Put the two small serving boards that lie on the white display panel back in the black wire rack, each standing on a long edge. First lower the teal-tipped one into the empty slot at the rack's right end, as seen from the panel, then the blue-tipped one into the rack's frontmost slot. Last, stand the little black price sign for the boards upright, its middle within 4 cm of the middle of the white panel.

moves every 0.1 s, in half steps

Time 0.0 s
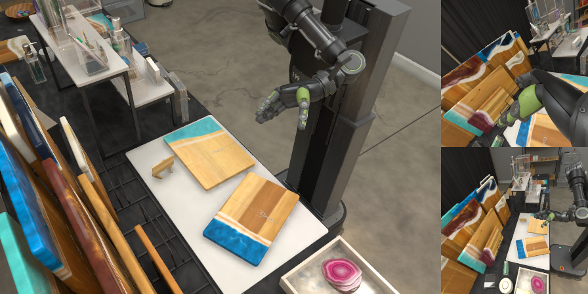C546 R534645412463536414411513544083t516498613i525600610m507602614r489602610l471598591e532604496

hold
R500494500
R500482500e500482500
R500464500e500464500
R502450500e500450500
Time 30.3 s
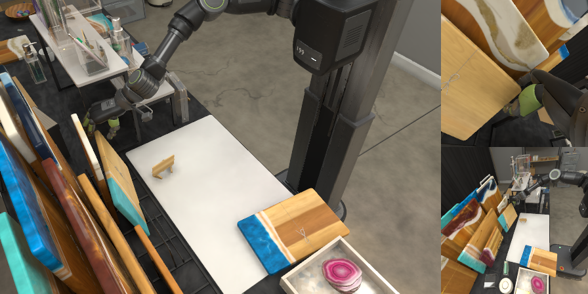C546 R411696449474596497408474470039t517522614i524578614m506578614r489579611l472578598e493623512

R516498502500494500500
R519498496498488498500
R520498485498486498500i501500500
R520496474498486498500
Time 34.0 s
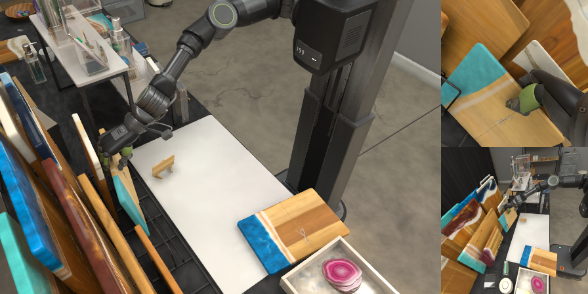C546 R428695417482598488418478446015t517534613i524571613m507560614r489563611l472565600e499630498

Ri500493499m499488495l500497500
Rr500499500
Ri500490499
Rt504531485i500492499m499490495l501500500
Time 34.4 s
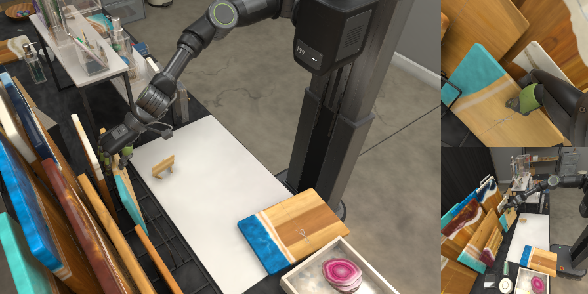C546 R429695417482598488418479447016t516533613i524571614m507558614r489563611l472563599e499630497

hold
hold
hold
R498496500500498502500l499499500
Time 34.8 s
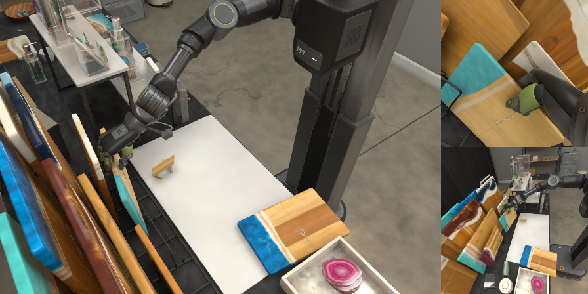C546 R429695417482598489418479447016t516533613i525571614m507558614r489563611l473564599e499630497

R498492500
R494482503498496502500
R491474507497494504500
R488464515497492504500
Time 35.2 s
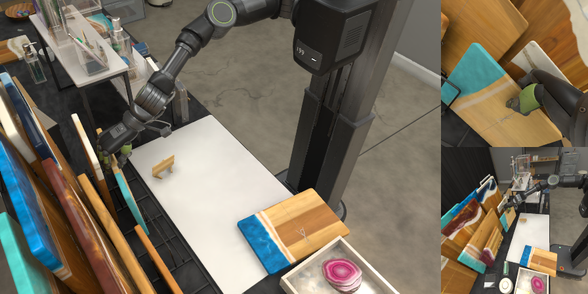C546 R428694417483598488419480445014t516533613i525569614m507559614r489563611l472564599e498629499

R485460518500490502500
R481458524498490502500
R478464527498492502500
R476470531497494504500
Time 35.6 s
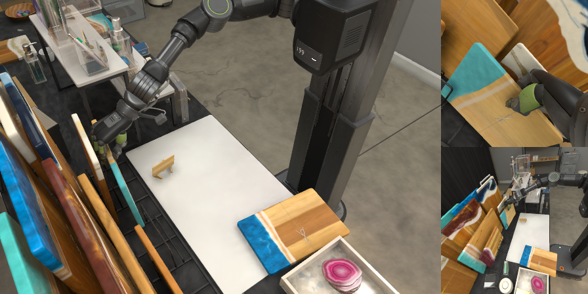C546 R425688422484598488422480440012t517535613i525568614m507560615r489563611l472563599e495626504

R478480531500494502500t505531486i499493499m498484494r500499500
R483482524m498482493r500497500
R490482517
R497486508t502531485m495482491
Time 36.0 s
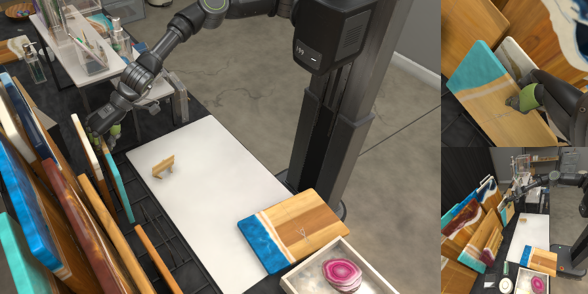C546 R421686427485598488424480438011t519536613i524567613m509560616r489560611l472563599e494626508

hold
hold
R502498500
R500504500
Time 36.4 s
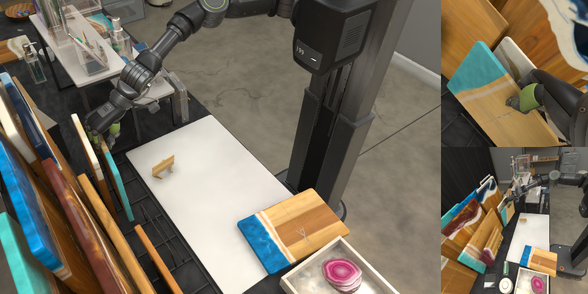C546 R421686427485598487424480438011t518536613i524567613m508559616r489560611l472563599e494626509

R500512498
R501518496
R501522496
R500520498
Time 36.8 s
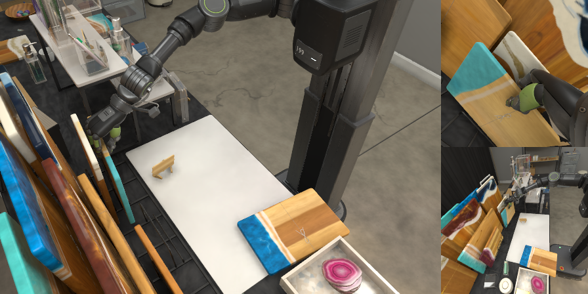C546 R420690427485598488424481438011t517536613i524567613m507559616r489560611l472563599e494629507

R499516496
R497512496
R497508494
R496506497
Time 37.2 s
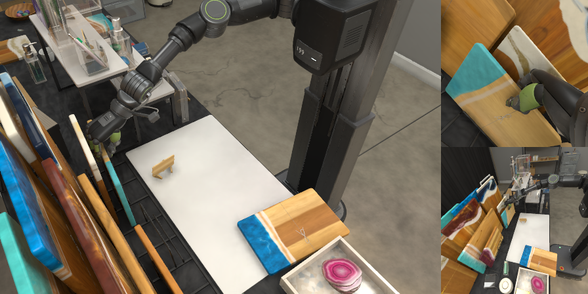C546 R420693426485598488424481438012t517536613i524568613m507559616r489560611l472563599e495632505

hold
hold
R500500500
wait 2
R498502502t501516494i500496499m499490496
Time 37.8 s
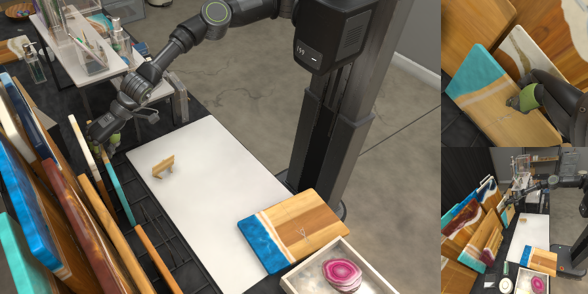C546 R420694426485598488424481438012t517536613i524569614m507559616r489560611l472563599e496633504

Rt501500500i499500500m500499500
Rt500499500i500501500m500501500r500501500l500501500
Rt500499500i500502500m500502500r500502500l500502500
Ri500503500m500503499r500503500l500503500
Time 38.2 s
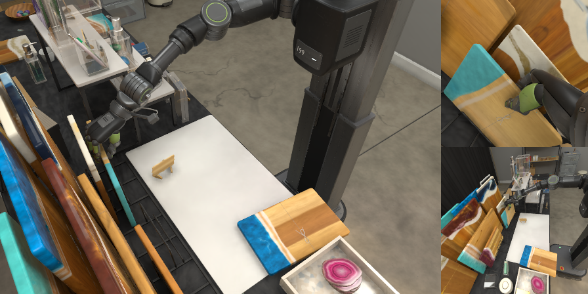C546 R419694426484598487424480438016t518532614i524569614m508560616r489560611l472563599e496633504

Rt499499499i500503500m500503499r500504500l500504500
Rt499493499i500510500m500509500r500509500l500509500
Rt499487499i501518500m500515500r500513500l500513499
Rt499481499i501523498m499518499r500518500l500515498
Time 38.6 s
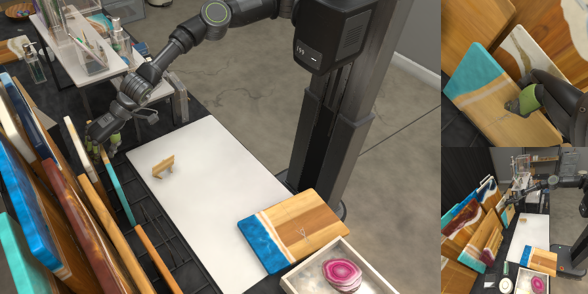C546 R419694426484598487424479438031t517526613i524576614m508569616r489569611l472573599e496633504

Rt499482500i501520497m499519499r500516501l500515496
Rt500489500i501511498m499514499r500515500
Ri501509498m499512499r500510500l499508497
Rt500499500i501508498m499512499r500507499
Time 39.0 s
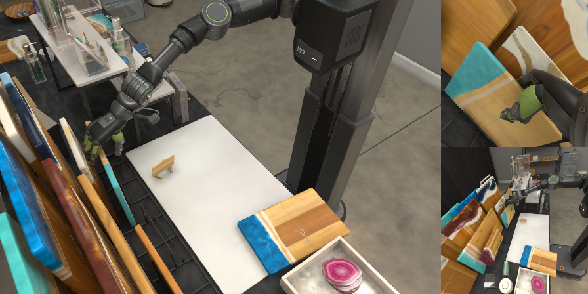C546 R420694427484598487424480438061t516510613i524590612m507583614r489586612l472586596e496633504

Ri501508498m499512499r500507499
Rm499513499r500507499
Ri501508498m499513499r500507499
Rm499514499r500507499
Rr500507498
Ri501508498m499514499r500508498
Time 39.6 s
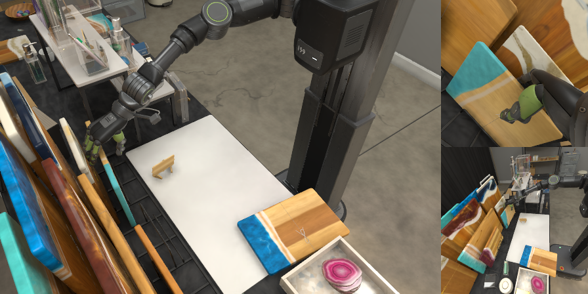C546 R420695427484598488424480438065t516509613i525593612m506587615r489589611l472587596e496633504

Rm499514498
R493486491m499515498r500508499
R493478491i502507498
R495462491500500500500m500515498r500508499
R497446496
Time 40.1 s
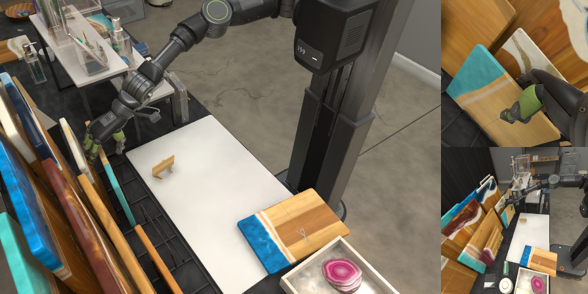C546 R420692427485598488424480439067t516509613i526595611m506589615r489591611l472588596e495632505

R506436501m500515497
R521436511i500504498m500513497
R544442522i499500500m500509498
R564456535i499495502m500499500r500497500
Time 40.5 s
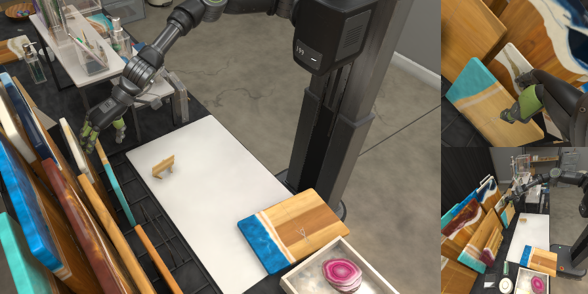C546 R423681428484598488424480439076t516509613i526600610m506603612r489597610l472588595e493620512

R570466537i499492502m500490502r500494501
R558478532i499492502m500489502
R538488519m500492501
hold
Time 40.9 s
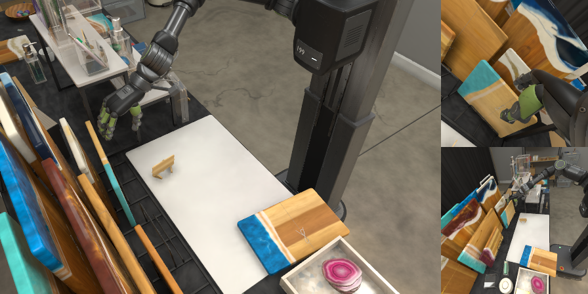C546 R434676434484598487424479439066t516509613i525591612m506592614r489592611l472588595e493611522

hold
hold
hold
hold
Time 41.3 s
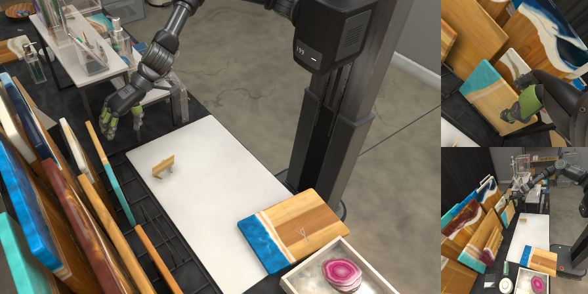C546 R434677434485598488424480439065t516509613i525591612m506591614r489591611l472589595e493610523

hold
R504498499
R504498497
hold
hold
